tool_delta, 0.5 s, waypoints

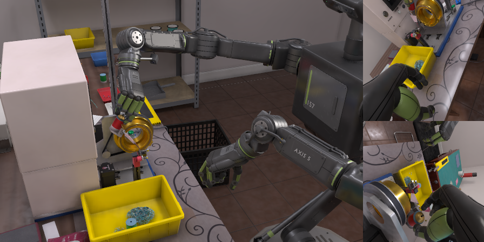R -175 577 990, -48 86 -17, 57 16 -80, 19, tips 15 23 124, 15 70 125, 7 43 74, -10 41 66, -21 39 60. L 103 670 795, 1 100 0, 96 0 -27, 42, tips 15 -19 125, 24 -76 126, 6 -76 126, -10 -40 66, -21 -39 60. Camera 811, 0 52 86, 100 0 0

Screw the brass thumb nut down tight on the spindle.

R501498499500500498493t500505500i500495500m500501500r500500500l500500500 L501500500500500500499t500500500i500500500m500500500r500500499l500500500
